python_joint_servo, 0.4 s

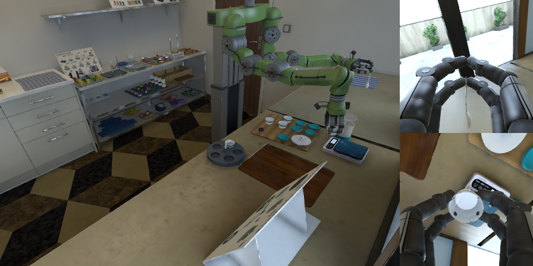R joints 5 56 24 24 143 121 11, 722 -230 152, 10 7 -99, -56 83 0, 31, tips 18 -24 146, 18 23 146, -18 23 146, -18 -23 146. L joints 44 1 76 16 -112 75 147, 664 451 264, 94 -33 0, -32 -91 -25, 0, tips 18 7 146, 18 -6 146, -18 -7 146, -18 8 147. Torso joints 752. Base. Camera 979 -1321 759, -62 57 -54, 70 72 -5
right.servo_j([0.082, 0.972, 0.416, 0.418, 2.490, 2.117, 0.185])
right.gripper.move(0.031)
right.move_thumb(0.018, -0.024, 0.146)
right.move_index(0.018, 0.023, 0.146)
right.move_middle(-0.018, 0.023, 0.146)
right.move_ring(-0.018, -0.023, 0.146)
left.servo_j([0.773, 0.012, 1.333, 0.273, -1.956, 1.312, 2.565])
left.gripper.move(0.000)
left.move_thumb(0.018, 0.007, 0.146)
left.move_index(0.018, -0.006, 0.146)
left.move_middle(-0.018, -0.007, 0.146)
left.move_ring(-0.018, 0.008, 0.147)
torso.move(0.752)
base.move(0.000, 0.000, 0.000)

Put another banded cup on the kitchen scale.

right.servo_j([0.088, 0.979, 0.406, 0.415, 2.497, 2.111, 0.183])
right.gripper.move(0.016)
right.move_thumb(0.018, -0.019, 0.145)
right.move_index(0.018, 0.015, 0.143)
right.move_middle(-0.018, 0.015, 0.144)
right.move_ring(-0.017, -0.015, 0.144)
left.servo_j([0.767, 0.000, 1.345, 0.278, -1.958, 1.305, 2.571])
left.move_thumb(0.018, 0.006, 0.145)
left.move_index(0.018, -0.003, 0.144)
left.move_middle(-0.018, -0.003, 0.144)
left.move_ring(-0.018, 0.003, 0.145)
base.move(0.005, -0.057, 0.140)
